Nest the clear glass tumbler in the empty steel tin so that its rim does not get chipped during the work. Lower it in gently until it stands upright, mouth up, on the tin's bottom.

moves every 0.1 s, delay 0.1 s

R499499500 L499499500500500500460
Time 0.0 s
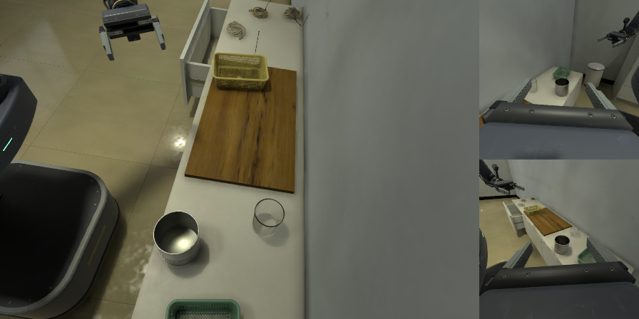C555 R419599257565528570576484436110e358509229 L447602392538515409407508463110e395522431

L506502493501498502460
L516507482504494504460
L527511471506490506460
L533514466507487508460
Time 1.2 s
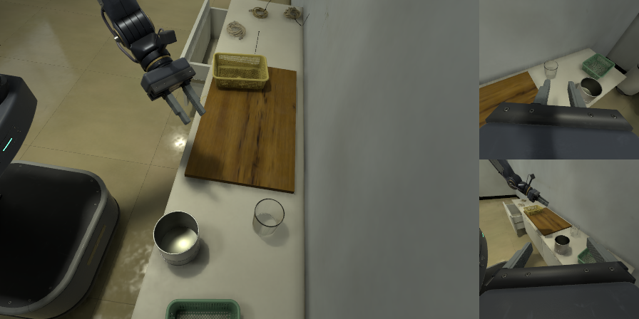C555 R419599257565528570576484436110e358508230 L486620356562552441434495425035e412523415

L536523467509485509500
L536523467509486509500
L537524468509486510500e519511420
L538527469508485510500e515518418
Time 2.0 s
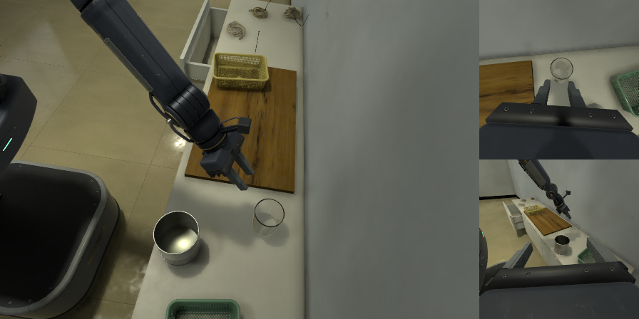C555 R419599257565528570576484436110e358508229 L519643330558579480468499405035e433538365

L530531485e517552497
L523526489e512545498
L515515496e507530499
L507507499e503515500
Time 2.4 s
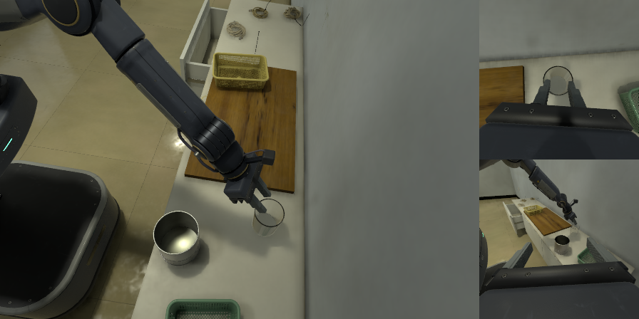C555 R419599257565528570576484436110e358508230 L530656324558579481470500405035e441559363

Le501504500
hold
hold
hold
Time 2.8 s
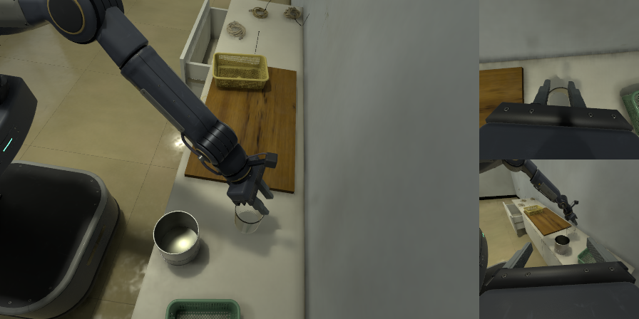C555 R419599257565528570576484436110e358508230 L531657324558579481470500405035e441563363

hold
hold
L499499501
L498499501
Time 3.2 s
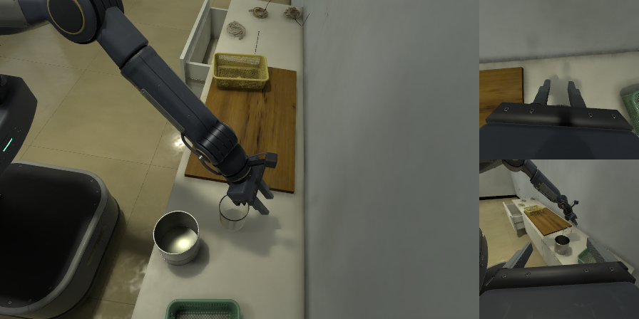C555 R419599257565528570576484436110e358508230 L531657324558579481470500405035e441563363

L488499502501500500500
L476499504
L464499506500501501500
L459500507500501502500
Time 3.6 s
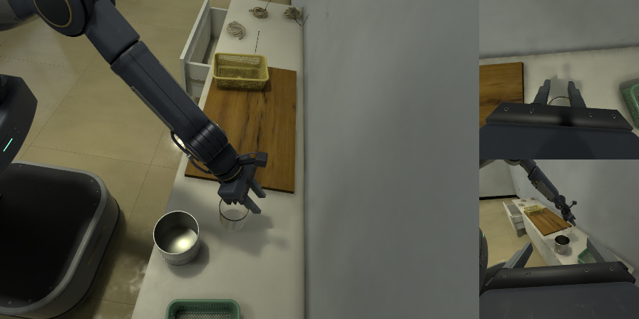C555 R419599257565528570576484436110e358508230 L525657325558579482470500405035e440557360

L462500507501501502500
L468500506
L481501504500501501500
L493500502
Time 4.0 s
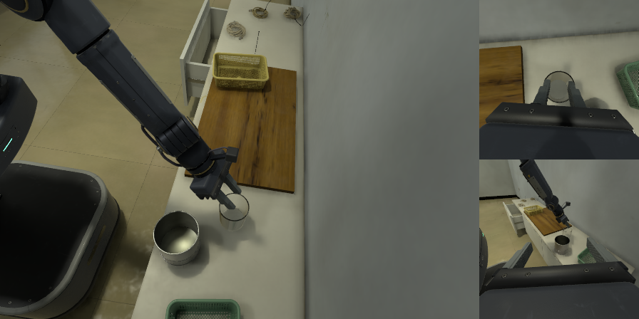C555 R419599257565528570576484436110e358508230 L510657327556581482469500405035e433546351

hold
hold
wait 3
L499498501
hold
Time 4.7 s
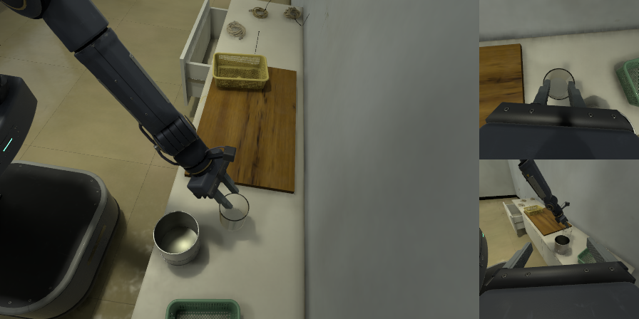C555 R419599257565528570576484436110e358508230 L509657327556581481468500405035e433545351

hold
hold
L505508498
L509516496
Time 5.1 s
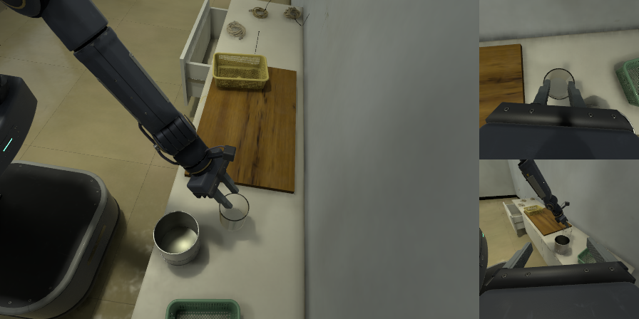C555 R419599257565528570576484436110e358508230 L509657327556581481468500405035e433545352

L507521497
L503520499
L500516500
L500510500500500500515
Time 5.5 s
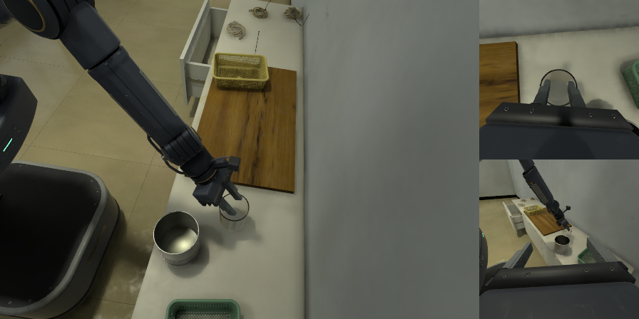C555 R419599257565528570576484436110e358508230 L512665326556581481468500405035e436554351

L500504500
hold
L499499501
hold
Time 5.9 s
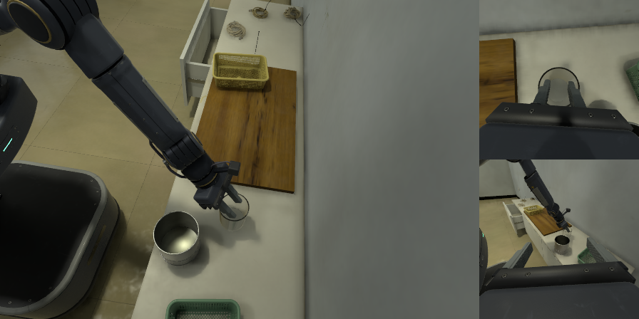C555 R419599257565528570576484436110e358508230 L512668326556581481468500405035e436556350

hold
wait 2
L500492501
L500485501
L500476500
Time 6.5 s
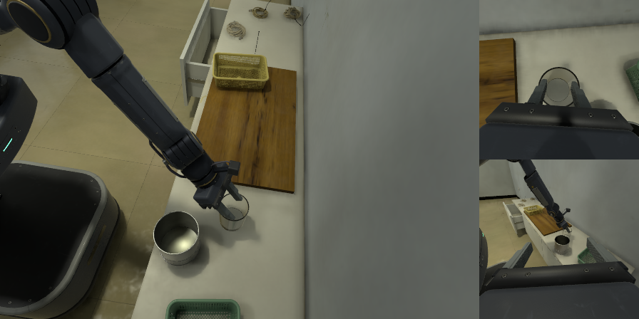C555 R419599257565528570576484436110e358508230 L512667326555581481468500405048e436555350

L499471500
L498463499500503499500
L495459498500507500500
L491457496500508500500
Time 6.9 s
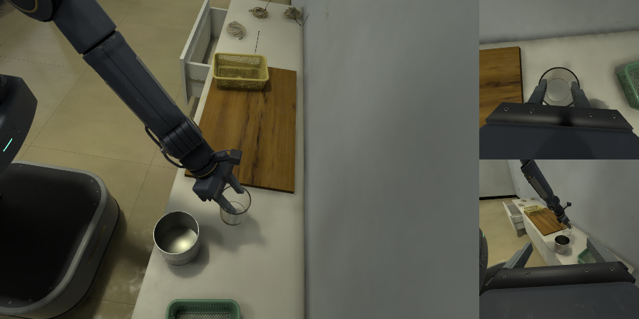C555 R419599257565528570576484436110e358508230 L512656326555581481467500406048e434546355

L486458493500509500500
L476466487499509500500
L469475484499509500500
L462484480500509500500
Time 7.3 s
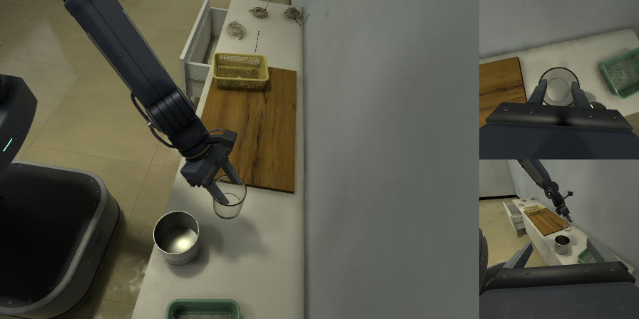C555 R419599257565528570576484436110e358508230 L506639322552581474455500411048e431533366

L461492480500509500500
L461498481500508500500
L464501483500507500500
L468503484500507500500
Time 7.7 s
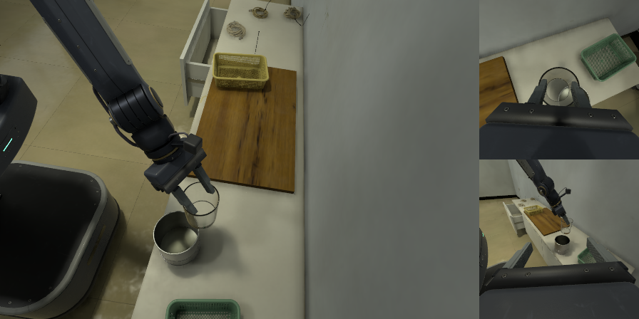C555 R419599257565528570576484436110e358508230 L490635313548581467444500417048e423525360

L475505488500505500500
L481505491
L487504495e492500485
L493502498
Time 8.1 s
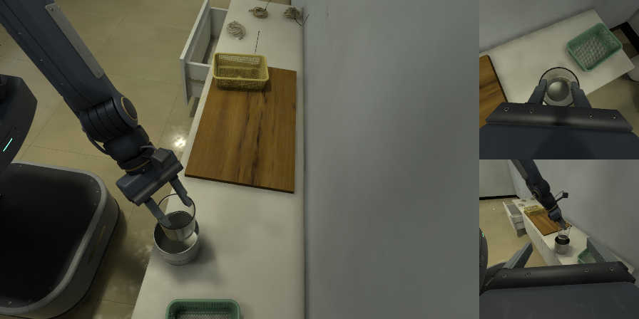C555 R419599257565528570576484436110e358508230 L479637306546581464438500422048e417523349

hold
hold
hold
L500504501
L500511500
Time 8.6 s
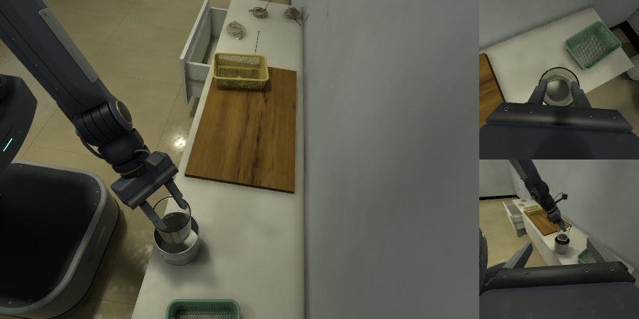C555 R419599257565528570576484436110e358508230 L478638306546581464438500422048e416523347

L499518500
L499522501
L499525501
L500525501
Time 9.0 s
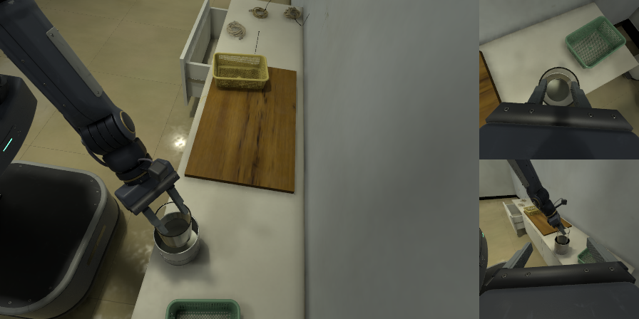C555 R419599257565528570576484436110e358508230 L478646305546581464438500422048e418528341

L500525501
L499526501
L499524501
L499520501
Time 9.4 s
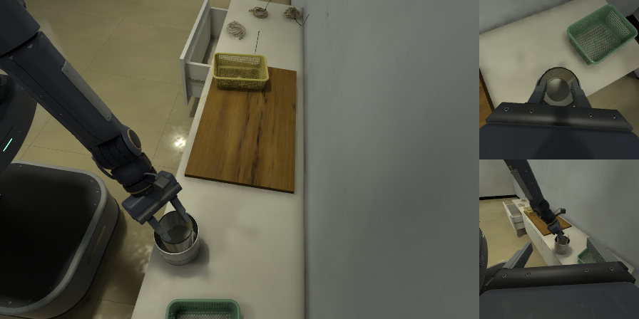C555 R419599257565528570576484436110e358508230 L478658305546581464438500422048e420538334

L499515501
L499511501
L500507501
L500504501
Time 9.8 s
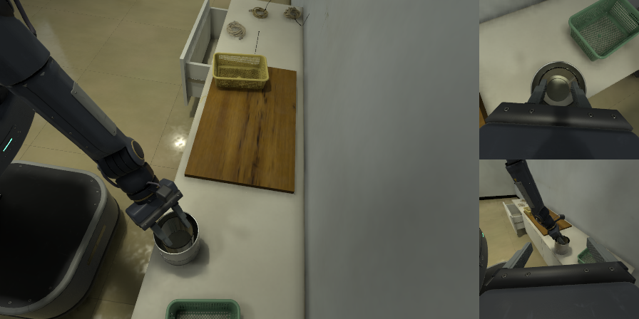C555 R419599257565528570576484436110e358508230 L478665305546581464438500422048e421545330

L500503501
L499503501
hold
hold
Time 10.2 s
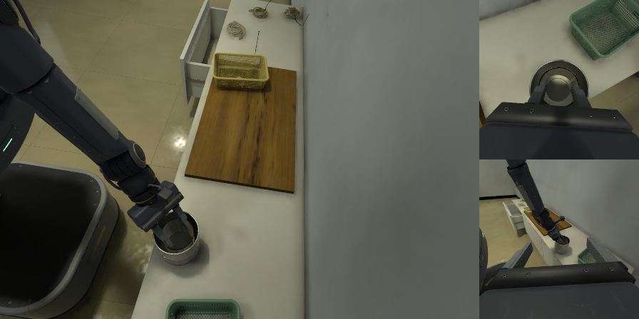C555 R419599257565528570576484436110e358508230 L478667306546581464438500422048e422547329

L499501501500501500490
L499501501500501500490
L499501501500500500490
hold
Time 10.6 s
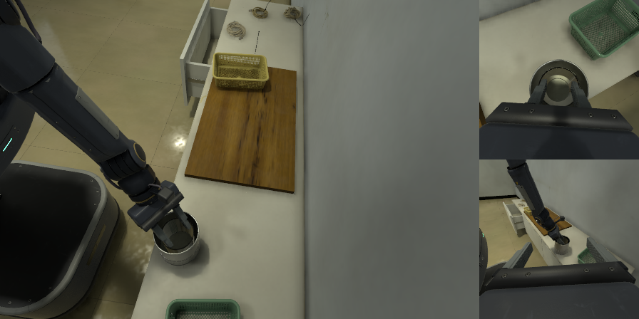C555 R419599257565528570576484436110e358508230 L478667306546581463437500422044e422547330

hold
L499499500
L499495500
L498486501
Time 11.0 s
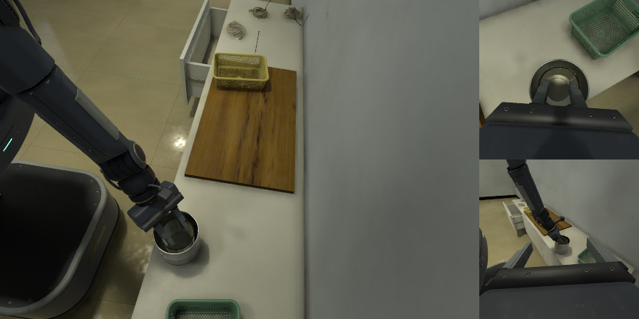C555 R419599257565528570576484436110e358508230 L478667306546581463438500422038e422547329

L497475503500500500540
L494464506500500500540
L488459511500500500540
L480461517500500500540
